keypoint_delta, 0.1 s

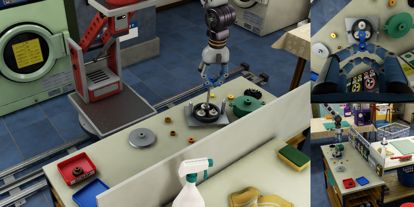R 216 709 1052, 0 100 0, 100 0 8, 18, tips 18 -16 147, 18 18 147, -18 7 144, -18 -8 144. Base. Camera 911, 0 61 79, 100 0 0

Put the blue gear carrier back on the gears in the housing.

R501508513514500502484500500t500505498i500493497m500501500r500499500 B500500500
